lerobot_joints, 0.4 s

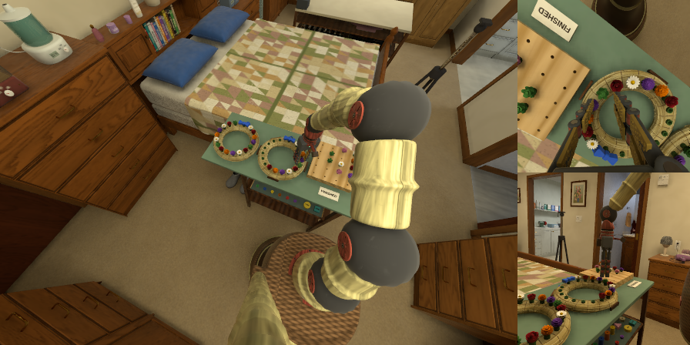R joints -12 19 31 94 1 36 -18, 569 114 908, -1 1 -100, -48 88 1, 42. Torso joints 246. Base. Camera 39 210 1717, 43 12 -89, 26 -97 0
{"j1.pos": -11.5, "j2.pos": 19.1, "j3.pos": 31.5, "j4.pos": 93.6, "j5.pos": 1.2, "j6.pos": 36.1, "j7.pos": -18.3, "grip.pos": 32, "t1.pos": 246.4, "forward.pos": 0.0, "left.pos": 0.0, "turn_left.pos": 0.0}

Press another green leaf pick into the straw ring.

{"j1.pos": -1.8, "j2.pos": 22.2, "j3.pos": 30.4, "j4.pos": 89.7, "j5.pos": 0.4, "j6.pos": 37.7, "j7.pos": -23.5, "grip.pos": 32, "t1.pos": 246.4, "forward.pos": -0.1, "left.pos": -0.1, "turn_left.pos": 0.0}
